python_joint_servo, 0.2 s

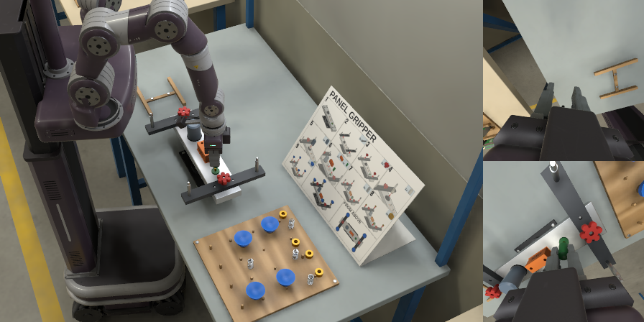R joints 5 19 44 104 0 12 0, 362 -217 119, 0 0 -100, -9 -100 0, 18. L joints 48 13 38 111 0 18 -59, 261 409 166, 0 0 -100, -21 -98 0, 37. Torso joints 815. Base. Camera 321 -1416 1448, 7 66 -74, 100 -10 0
right.servo_j([0.095, 0.330, 0.770, 1.822, -0.001, 0.216, -0.005])
right.gripper.move(0.018)
left.servo_j([0.831, 0.222, 0.663, 1.941, -0.006, 0.315, -1.038])
left.gripper.move(0.037)
torso.move(0.815)
base.move(0.000, 0.000, 0.000)

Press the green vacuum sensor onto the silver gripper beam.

right.servo_j([0.096, 0.331, 0.771, 1.821, -0.001, 0.215, -0.006])
right.gripper.move(0.000)
left.servo_j([0.829, 0.222, 0.662, 1.940, -0.006, 0.316, -1.037])
